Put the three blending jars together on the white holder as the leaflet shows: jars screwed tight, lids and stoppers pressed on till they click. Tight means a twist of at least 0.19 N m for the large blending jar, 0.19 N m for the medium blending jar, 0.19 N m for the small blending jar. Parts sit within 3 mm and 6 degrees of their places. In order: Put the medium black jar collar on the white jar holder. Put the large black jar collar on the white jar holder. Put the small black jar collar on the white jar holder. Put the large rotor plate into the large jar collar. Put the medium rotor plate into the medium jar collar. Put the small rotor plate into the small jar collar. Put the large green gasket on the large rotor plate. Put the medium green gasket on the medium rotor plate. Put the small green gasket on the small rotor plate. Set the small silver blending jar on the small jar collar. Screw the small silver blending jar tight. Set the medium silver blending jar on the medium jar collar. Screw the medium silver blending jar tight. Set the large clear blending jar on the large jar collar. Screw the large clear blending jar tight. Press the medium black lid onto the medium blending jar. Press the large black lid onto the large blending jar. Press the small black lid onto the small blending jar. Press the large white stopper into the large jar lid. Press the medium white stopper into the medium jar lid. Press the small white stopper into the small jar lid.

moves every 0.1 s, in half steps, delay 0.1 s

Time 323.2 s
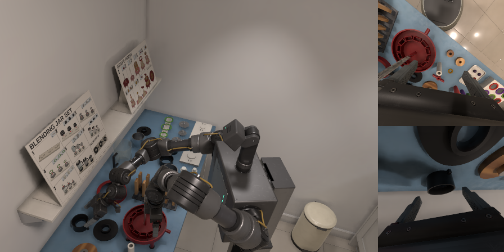C536 R401823479432571482526500403100e476766550 L490773442500600500512500401110e515665396

R471532491
R471530493
R475526494e496500472
R480520496
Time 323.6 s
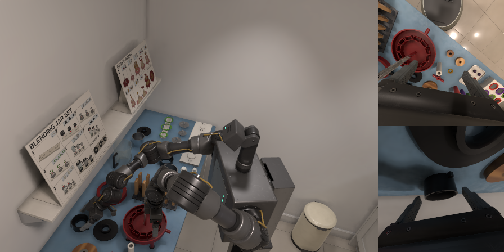C536 R396829477432571481527500404100e475767545 L490773441500600500512500401110e515665396

R484514497500500500460
R492508498500500500460
R498502499500500500460
R500500500500500500460
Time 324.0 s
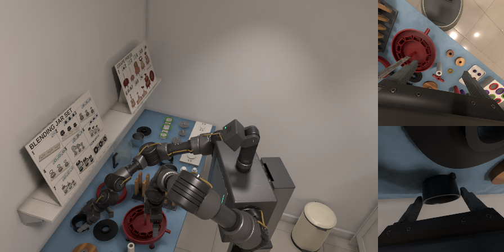C536 R394831476432571482526500404081e475767542 L490773441500600500512500401110e514665396

R502500501500500500460
R500500500500500500490
R502496501500500500490
R500480500500500500490
R503458505
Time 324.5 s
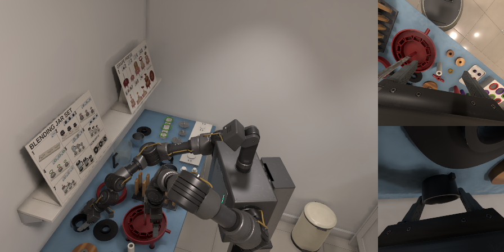C536 R394831476432571482527500404081e475766543 L490773441500600500512500401110e514665396

R514432521
R533414542
R549404564e504460589
R561404580e511458600
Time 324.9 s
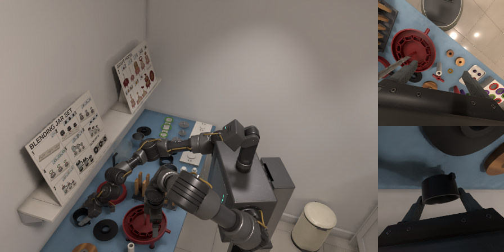C536 R398818481432571481527500404081e475761554 L490773441500600500512500401110e514665395

R570410591e518458604
R571414593e524460599
R573418594e527456594
R573418594e530446591
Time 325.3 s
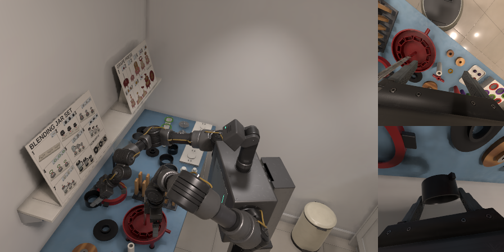C536 R410801498432571481527500404081e479753573 L490773442500600500512500401110e515665395

R575420597e535418595
R574418598e542390599
R576422599e558380596
R573424594e566392590
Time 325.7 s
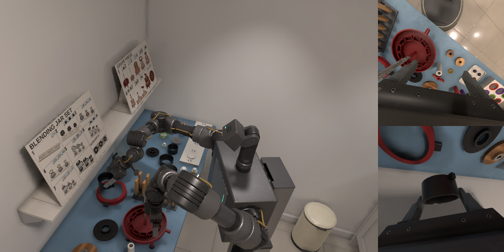C536 R424786517432570481527500404081e486736591 L490773442500600500512500401110e515665395

R567432582e567414575
R554444567e563440561
R539458550e551458545
R527468536e539468531
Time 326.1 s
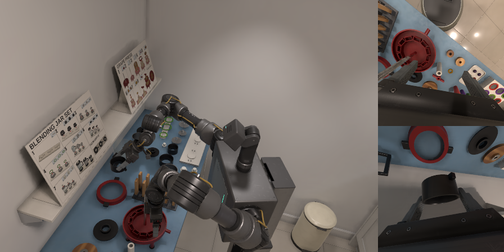C536 R435773532432571481527500404081e498723604 L490773442500600500512500401110e514665396

R515484519
R506492506
hold
hold
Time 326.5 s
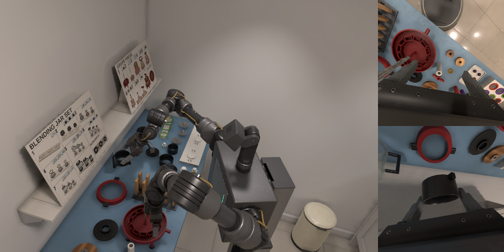C536 R438770535432571481527500404081e500721606 L490773442500600500512500401110e515665396

hold
B498500496
B491500484
B481501468
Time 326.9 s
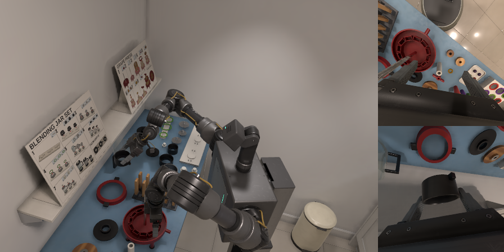C536 R438771537432571482525500403081e505720608 L490773442500600500511500401110e514665397

R508496507 B471501455
R513494510 L510494507 B464501448
R511494504499502502500 B459501440
R505496497 L503500499 B458502434
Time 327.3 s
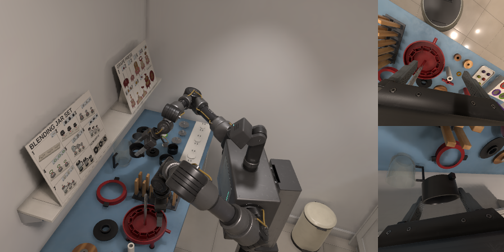C536 R463771561430571493510500401081e542721621 L499773459500600500496500400110e516665411

B460502436
B465501444
L498500499 B473500458
B481500472
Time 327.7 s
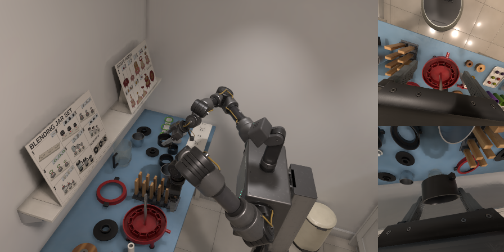C536 R497770582430571506491500400081e583721627 L514773476500600500478500402110e521665425

R491500495 B493499487
R488502492 L492502493 B506499490
B521499479
R492504504 L491504501 B536498462
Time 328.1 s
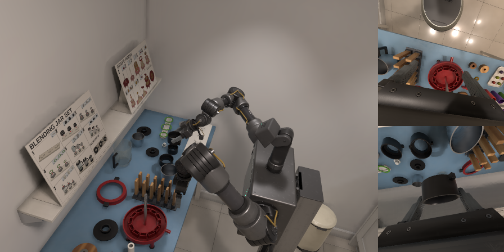C536 R502770585430571509488500401081e586720628 L516772479499600500474500403110e519665428

B548497448
R500506513 L498502512 B557496441
B562495438
B563495439
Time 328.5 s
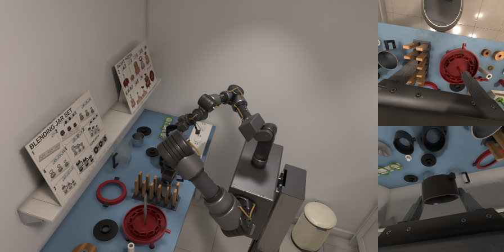C536 R501770608432571519473500404081e591721639 L498773501500600500461500408110e492665453

B559496445
B554496451
B543497461
B529498475
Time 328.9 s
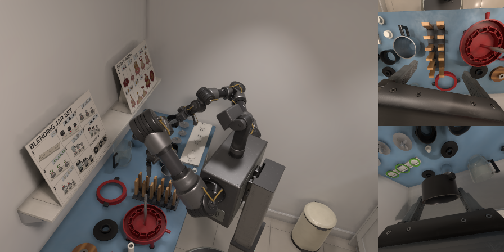C536 R501771633436571529458500409081e596721649 L481773528500600500446500416110e470665479

B513499491
R504492489 L505496489
R502490486
hold
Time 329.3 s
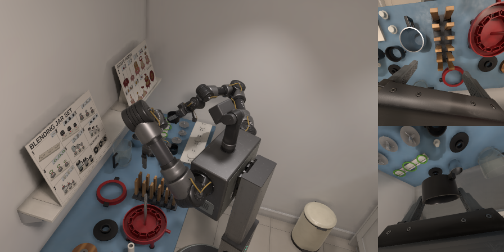C536 R501771638437571531456500410081e594721650 L479773533500600500444500417110e467665482

hold
hold
hold
R501498498500498500500
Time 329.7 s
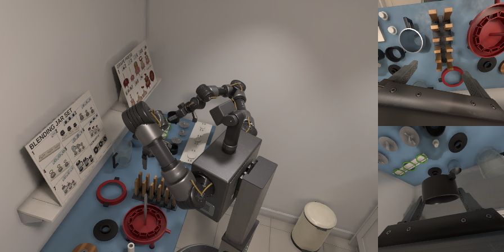C536 R501771639437571531456500410081e595720650 L479773534500600500444500417110e467665482

hold
hold
R500500500
R501502503 B500500500
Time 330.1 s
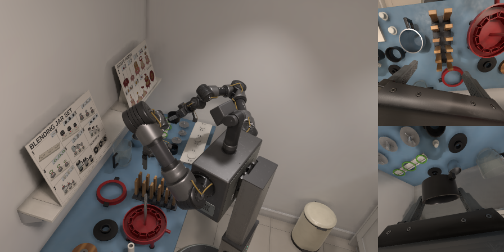C536 R501770638437571531456500410081e595721650 L479773533500600500444500417110e467665482

R517506507500502500500
R536514513500504500500
R562540523500512500500
R578568533500520500500
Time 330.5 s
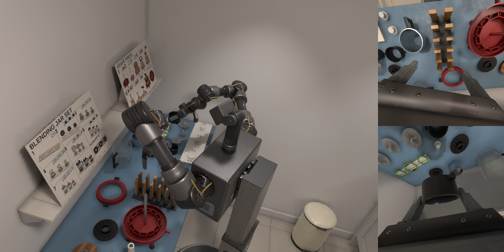C536 R505772640437571532455500411081e601723650 L479773533500600500444500417110e467665482

R588594540500530500500
R589604542500534500500
R594606542500538500500
R594602540500540500500
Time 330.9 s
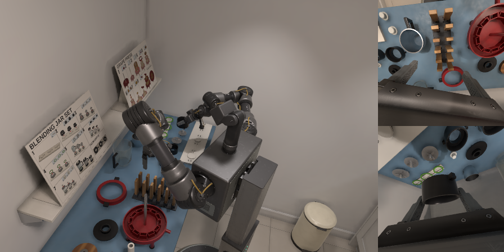C536 R521790648444571543439500421081e613733650 L479773533500600500444500417110e467665482

R598598541500544500500
R598592541500546500500
R591582539502542501500
R574570531502534501500e524516491
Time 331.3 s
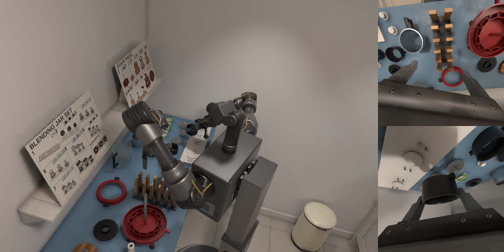C536 R539808656459571557419500442081e620740648 L479773533500600500444500417110e467665482

R550558520500524500500
R528546511
R510528503500504500500
R504512501
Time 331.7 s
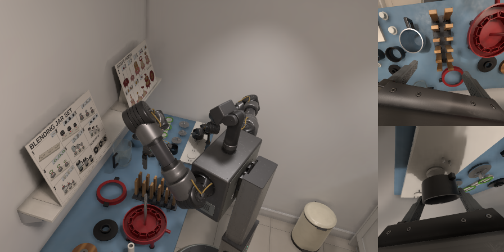C536 R548819660467571563411500454081e624742647 L479773533500600500444500417110e467665482

hold
hold
hold
hold
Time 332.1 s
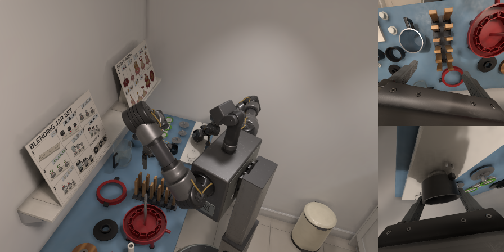C536 R548820660467571563411500454081e624742647 L479773533500600500444500417110e467665482

hold
R499498497
hold
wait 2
R499504497500498500500
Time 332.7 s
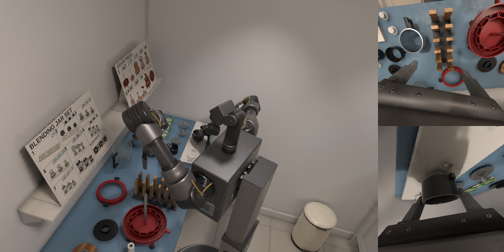C536 R548820660467571563411500454081e623742647 L479773533500600500444500417110e467665482

R501510498500496500500
R501518496
R503520499
R501520498
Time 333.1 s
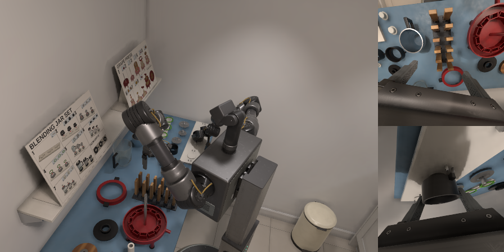C536 R548823660466571562412500452081e625744646 L479773533500600500444500417110e467665482

R500518500
R500514500
R501512498
hold
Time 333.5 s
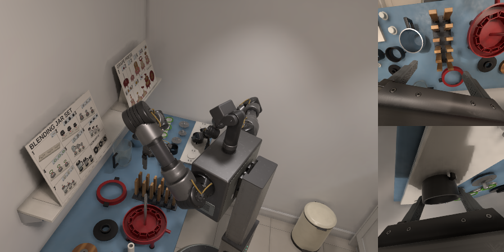C536 R548826660466571562412500452081e626745646 L479773533500600500444500417110e467665482

hold
hold
R500500500
hold
hold
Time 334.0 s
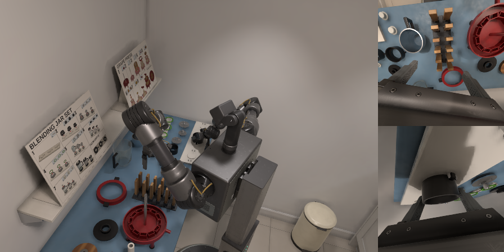C536 R548826660466571562412500452081e626745646 L479773533500600500444500417110e467665482

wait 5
R500500500500500500514
hold
hold
hold
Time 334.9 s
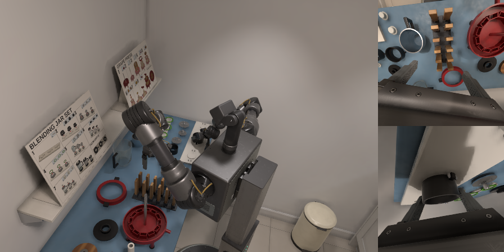C536 R548826660466571562412500452095e626745646 L479773533500600500444500417110e467665482

hold
R499488497
R499470497
R495450496500496500500
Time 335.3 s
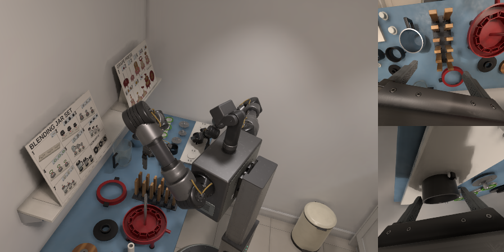C536 R548824660466571562412500452095e626744646 L479773533500600500444500417110e467665482

R490438493498492499500
R477440478493478496500
R461454458488462490516
R445468441484444485500
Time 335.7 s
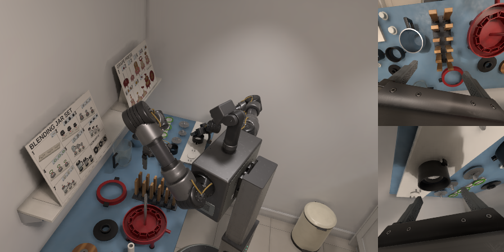C536 R544813656460574554419500441095e626740646 L479773533500600500444500417110e467665482

R434480429483434482500
R430488424481426480500
R430494422484426478500
R430496422487426475500e424486522
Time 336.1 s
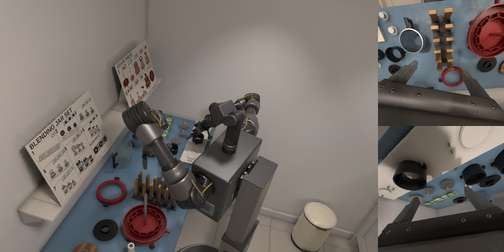C536 R532811642453584525454501411110e621738648 L479773533500600500444500417110e467665482

R432498422489426474500
R434500423494426473500
R436502423496426472500
R437504426500428473500
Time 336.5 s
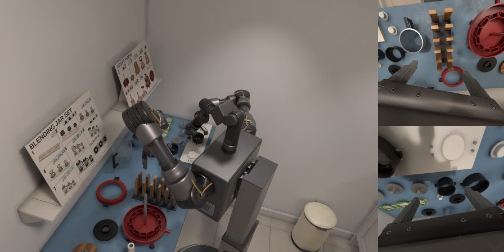C536 R520811627462593500500501400110e601736651 L479773533500600500444500417110e467665482

R437504426504426472500
R440506431508428473500e354480486 Le500502500
R440508431510428474500e347464473
R441510435512428476500e349450459
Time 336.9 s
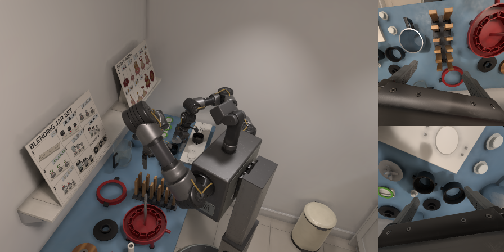C536 R509812613482598491548501412110e573732648 L479773533500600500444500417110e467665482

R442514438515430479500e352446445
R448520446516436482500e366458439
R457528455517446486500e386470437
R468530467511460491500e417486449
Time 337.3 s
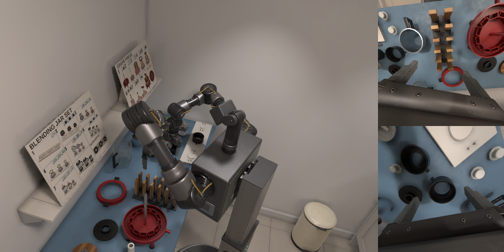C536 R499816602497600496580500440110e547724636 L479773533500600500444500417110e467665482

R479532481508474494500e447498467
R492526491
R499514497502496501500
hold
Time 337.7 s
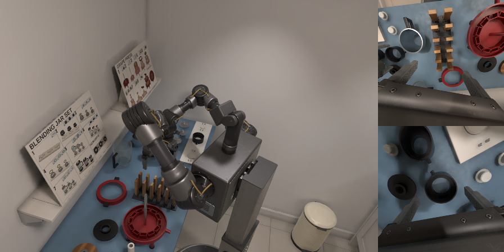C536 R496821600500600500586500450110e540724632 L479773533500600500444500417110e467665482

hold
hold
R501510498
R501522498
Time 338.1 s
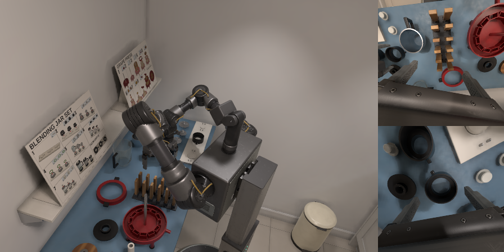C536 R496821599500600500587500450110e540725632 L479773533500600500444500417110e467665482

R502534501
R500540500
R500540500
R501538498
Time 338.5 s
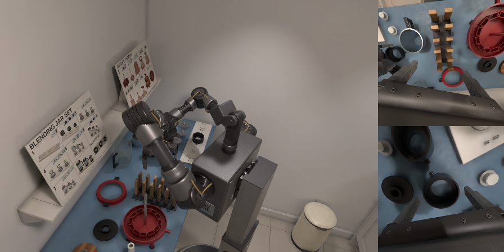C536 R496828599500600500587500450110e539730631 L479773533500600500444500417110e467665482

R499528502
R502522501501500498460
R500510500500500500460
R501504498500500500460
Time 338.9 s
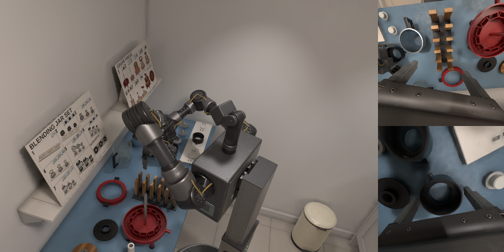C536 R496833599500600500587500450093e538733631 L479773533500600500444500417110e467665482

R500500500500500500460
R500496500500500500490
R502478501500500500490
R504454501500500500490
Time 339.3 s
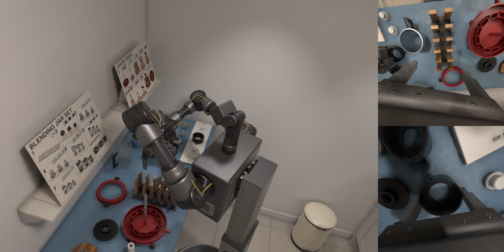C536 R496832599500600500587500450091e539733631 L479773533500600500444500417110e467665482

R521432507
R545420516500502500500e549438530
R583428530500504500500e579444543
R615446542e609456555
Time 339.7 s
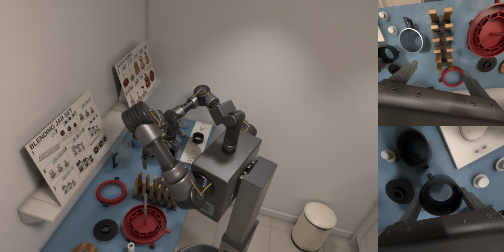C536 R504818602500600500586500449091e547722636 L479773533500600500444500417110e467665482

R636470549498504499500e629478557
R640486550498504499500
R625506543501506498500
R602524536501504498500
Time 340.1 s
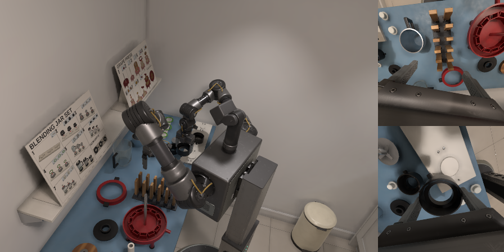C536 R529815612499600500584500446091e572720647 L479773533500600500444500417110e467665482

R562536522
R532538512
R511526504
R502512501
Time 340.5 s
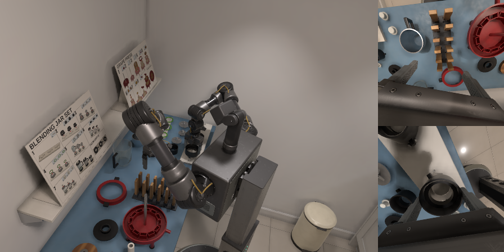C536 R537821615500600500584500446091e580726649 L479773533500600500444500417110e467665482

hold
hold
hold
R502504501
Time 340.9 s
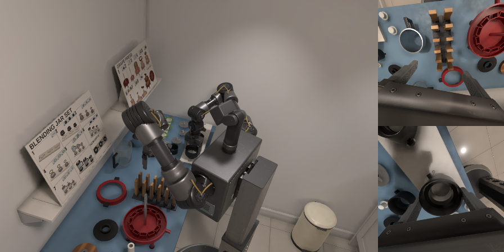C536 R537821615500600500584500446091e580726649 L479773533500600500444500417110e467665482

R501510503
R501516503
R500518500
R501520498
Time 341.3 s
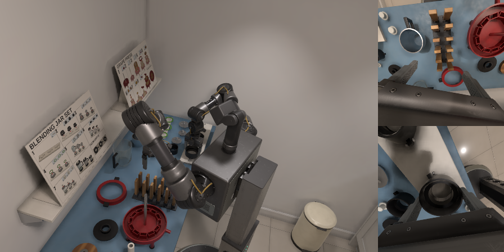C536 R538824616500600500584500446091e580728649 L479773533500600500444500417110e467665482

R501520498
R500516500
R500512500
hold
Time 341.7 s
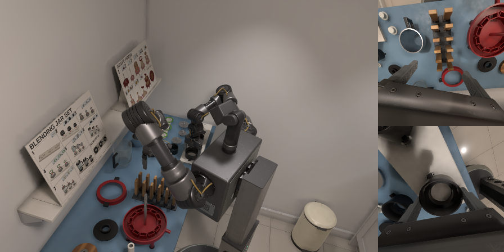C536 R538828616500600500584500446091e579730649 L479773533500600500444500417110e467665482

hold
hold
R500500500500500500513
hold
hold
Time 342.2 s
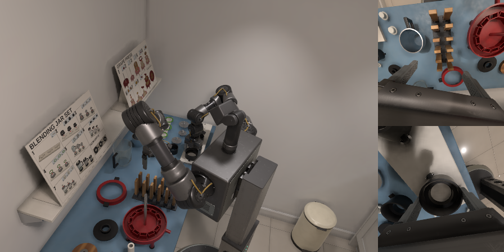C536 R538828616500600500584500446092e579730649 L479773533500600500444500417110e467665482

hold
hold
hold
R501490498
R500472500e501478498
